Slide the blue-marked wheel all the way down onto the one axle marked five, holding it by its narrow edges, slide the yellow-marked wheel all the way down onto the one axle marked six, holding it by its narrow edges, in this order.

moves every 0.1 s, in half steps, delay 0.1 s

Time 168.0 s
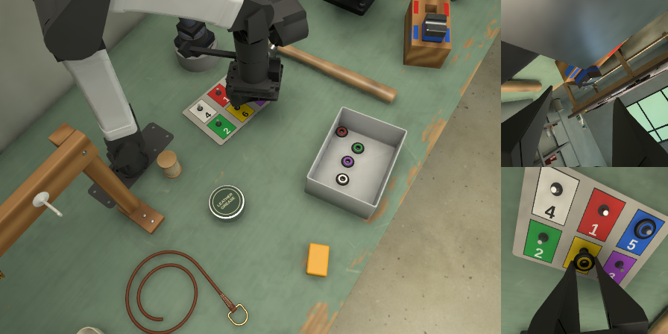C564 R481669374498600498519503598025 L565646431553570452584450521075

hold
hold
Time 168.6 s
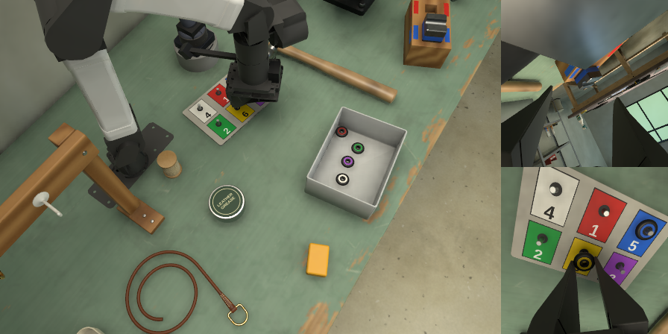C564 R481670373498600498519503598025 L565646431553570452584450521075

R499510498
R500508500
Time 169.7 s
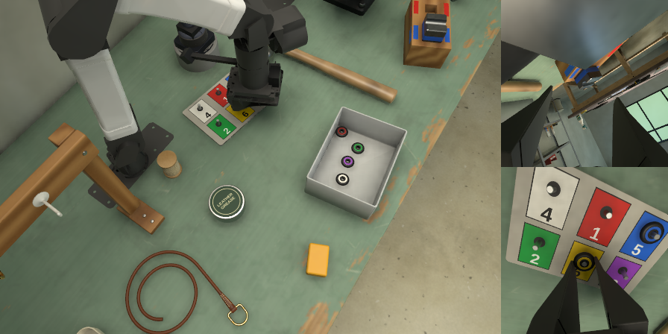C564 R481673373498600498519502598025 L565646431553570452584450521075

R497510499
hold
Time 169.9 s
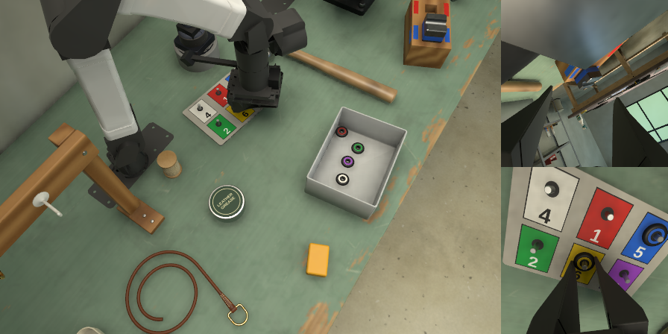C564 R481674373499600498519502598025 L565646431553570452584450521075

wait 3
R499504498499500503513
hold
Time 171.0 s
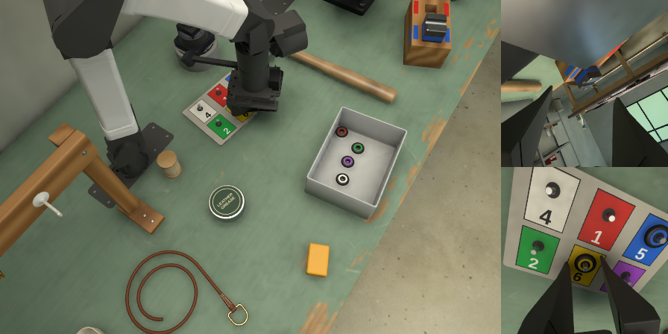C564 R481675373497600498519503598038 L565646431553570452584450521075

R514430497499498487500
R535408492500494466500
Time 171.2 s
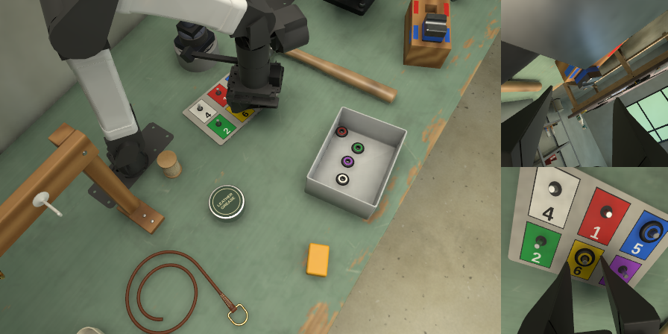C564 R481670373498600498519503598038 L565646431553570452584450521075

R556402485498492446500
R567408481494490435500
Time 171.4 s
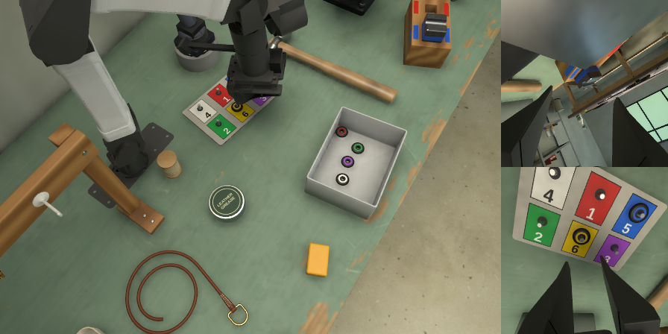C564 R485661372512599498517500598038 L565646431553570452584450521075

R573424478491490434500
R574442477490490437500
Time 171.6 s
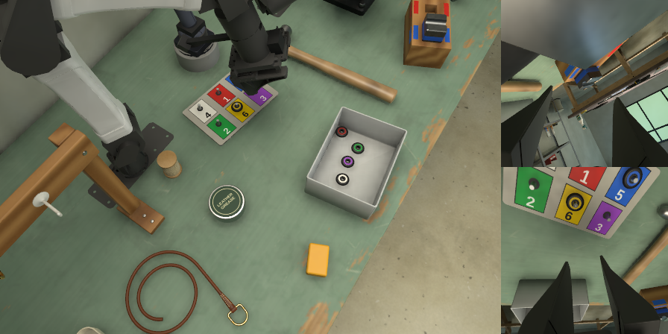C564 R492653371533594497514498599038 L565646431553570452584450521075

R570456478490492444500
R560462481489494451500
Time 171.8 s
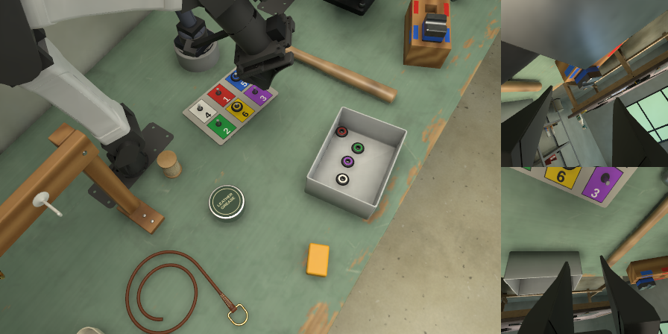C564 R499648369552586496511498599038 L565646431553570452584450521075

R544472485492496465500
R524484489495498482500
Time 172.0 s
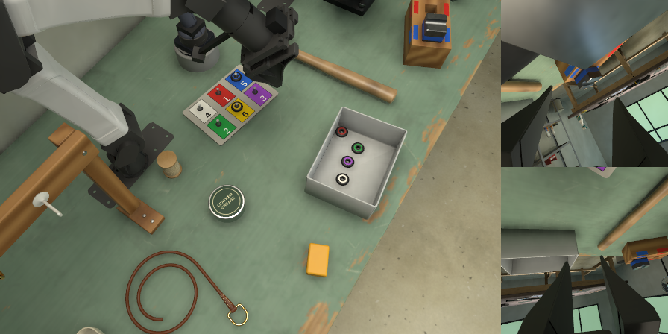C564 R505645367564577495509499600038 L565646431553570452584450521075

hold
hold
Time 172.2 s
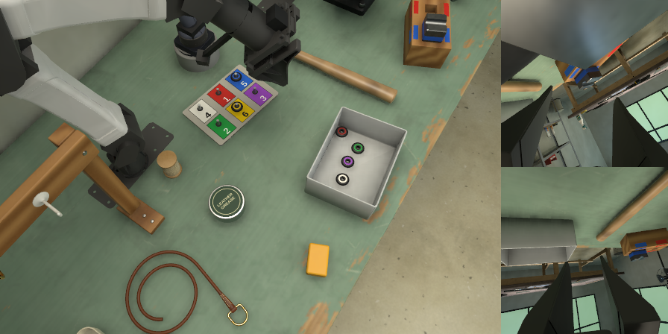C564 R507643367568574495508500600038 L565646431553570452584450521075

hold
hold
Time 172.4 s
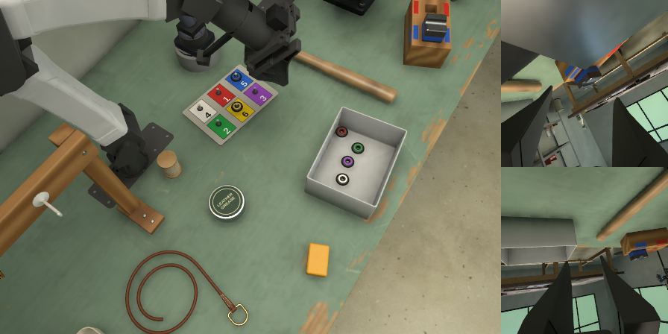C564 R507643367568574495508500600038 L565646431553570452584450521075

hold
hold
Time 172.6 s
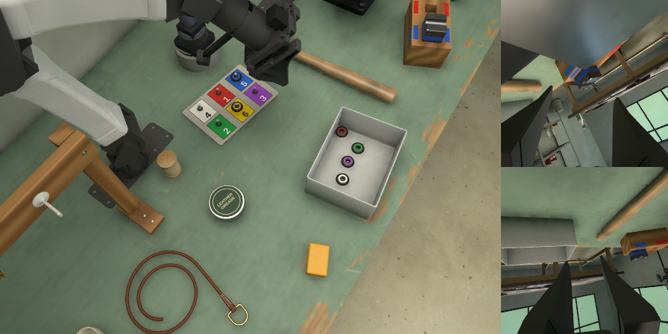C564 R507643367568574495508500600038 L565646431553570452584450521075

hold
hold
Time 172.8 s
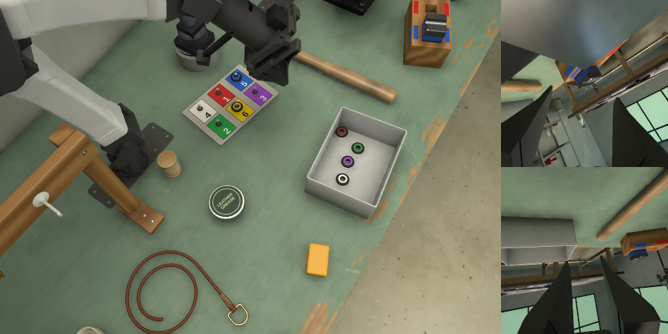C564 R507643367568574495508500600038 L565646431553570452584450521075

hold
hold
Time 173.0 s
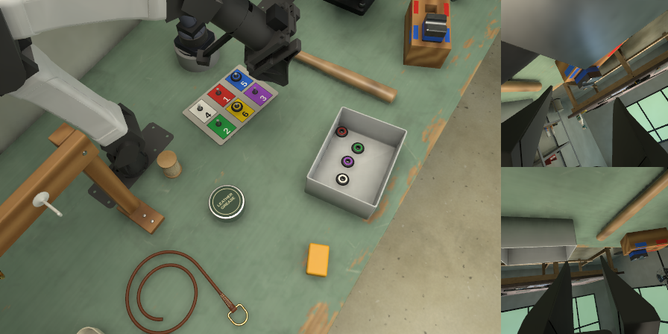C564 R507643367568574495508500600038 L565646431553570452584450521075

done
